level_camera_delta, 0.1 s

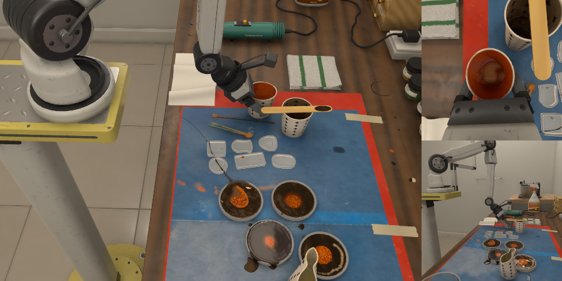R 118 691 677, 66 75 5, 7 0 -100, 57. Camera 728, 0 78 63, 100 0 0

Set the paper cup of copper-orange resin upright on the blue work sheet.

R500500500500500500499
